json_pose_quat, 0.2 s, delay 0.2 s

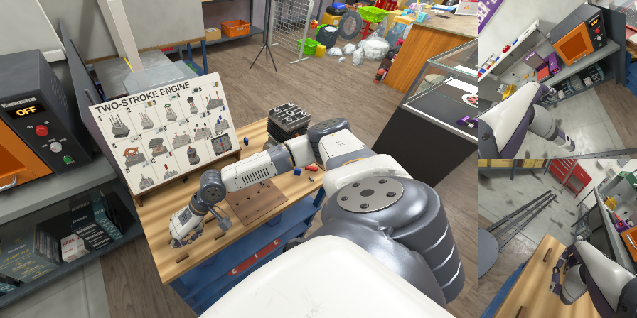R 407 -131 26, 1 2 -100, 21 98 2, 4, tips 18 33 106, 19 60 108, 7 44 65, -10 42 58, -22 41 52. L 395 468 515, 0 0 -100, -100 0 0, 96, tips 15 12 123, 21 -106 124, 4 -106 125, -13 -107 122, -28 -104 102. Base. Head -44 47. Camera 108 -55 685, 49 -48 -73, -70 -72 0
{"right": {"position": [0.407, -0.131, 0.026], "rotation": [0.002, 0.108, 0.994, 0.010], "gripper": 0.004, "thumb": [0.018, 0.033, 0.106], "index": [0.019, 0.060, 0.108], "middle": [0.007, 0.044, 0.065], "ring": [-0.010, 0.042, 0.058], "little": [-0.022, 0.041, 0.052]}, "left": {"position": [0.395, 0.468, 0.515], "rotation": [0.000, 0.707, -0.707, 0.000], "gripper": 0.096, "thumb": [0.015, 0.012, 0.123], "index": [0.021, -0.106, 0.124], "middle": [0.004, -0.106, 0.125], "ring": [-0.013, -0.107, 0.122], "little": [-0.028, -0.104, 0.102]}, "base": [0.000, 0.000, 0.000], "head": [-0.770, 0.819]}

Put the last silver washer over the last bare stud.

{"right": {"position": [0.409, -0.222, 0.078], "rotation": [0.004, 0.131, 0.991, 0.011], "gripper": 0.000, "thumb": [0.018, 0.035, 0.104], "index": [0.019, 0.055, 0.106], "middle": [0.007, 0.045, 0.064], "little": [-0.021, 0.041, 0.053]}, "left": {"position": [0.394, 0.467, 0.515]}}
